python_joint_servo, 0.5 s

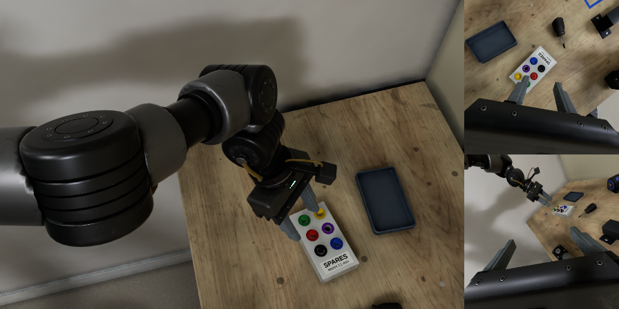R joints 35 49 -34 120 -46 5 -95, 492 -130 218, 28 91 -30, 85 -38 -35, 110. L joints 103 -23 129 81 65 -8 -15, 653 183 121, 29 -31 -91, -73 -68 0, 50. Torso joints 797. Camera 536 -90 855, 4 50 -87, 97 -21 -8
right.servo_j([0.607, 0.856, -0.599, 2.095, -0.797, 0.083, -1.660])
right.gripper.move(0.110)
left.servo_j([1.793, -0.407, 2.248, 1.419, 1.135, -0.136, -0.265])
left.gripper.move(0.050)
torso.move(0.797)

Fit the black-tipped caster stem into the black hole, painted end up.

finish()
